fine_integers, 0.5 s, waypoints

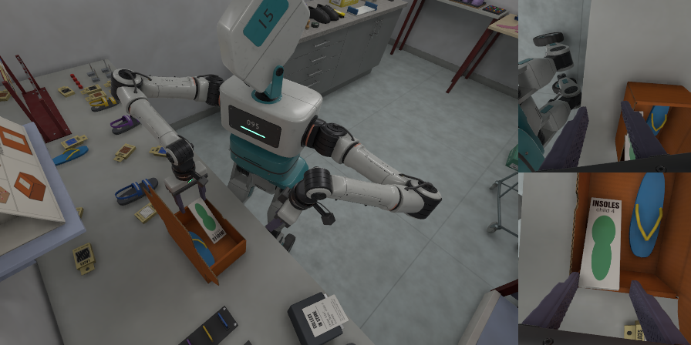R 392 -90 931, 0 0 -100, 96 -28 0, 75. L 336 211 1017, 0 -32 -95, 100 -1 1, 50. Base. Camera 738 348 1730, -58 -30 -76, -52 85 6
39242,-8990,93135,-25094,-18808,9,7546,33579,21089,101717,20579,20320,-3286,4960,0,0,0

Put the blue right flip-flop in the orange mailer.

40027,-9266,93039,-25096,-18819,-15,7571,33595,21086,101712,20578,20323,-3293,4960,4,1,3
